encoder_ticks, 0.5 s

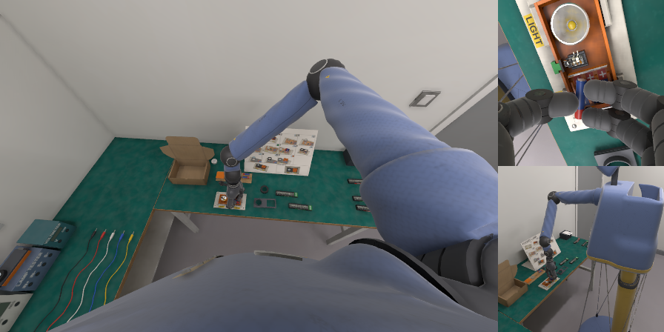R joints 85 9 -131 108 -49 -12 -145, 512 37 36, -9 2 -100, 85 -52 -9, 3, tips 0 -14 159, 15 12 160, -15 12 160. Torso joints 890. Base. Head -5 55. Camera 130 -10 934, 57 -5 -82, -9 -100 0
3010,2152,561,3272,1486,1911,400,3,0,-14,159,15,12,160,-15,12,160,890,0,0,2048,1992,2674

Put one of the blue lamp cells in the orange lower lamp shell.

3023,2139,542,3272,1502,1922,271,0,0,-11,157,15,9,159,-15,9,159,890,0,0,2048,1991,2674
